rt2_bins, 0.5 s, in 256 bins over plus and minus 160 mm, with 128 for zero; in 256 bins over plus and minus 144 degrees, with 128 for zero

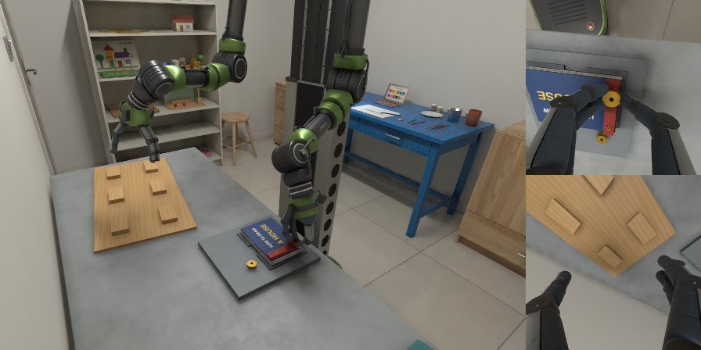R 579 -174 223, 19 5 -98, -47 88 -5, 122, tips 0 -70 146, 12 69 147, -12 69 147. L 391 312 62, -2 -10 -100, 24 97 -10, 15, tips 0 16 144, 12 -15 146, -12 -17 147. Base. Camera 957 701 611, -65 -60 -46, -69 73 2

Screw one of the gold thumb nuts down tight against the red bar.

0 128 128 128 128 128 128 9 128 128 128 128 128 128 128 128 128 127 128 130 129 128 154 204 128 146 134 128 111 133 128 111 133 128 128 128
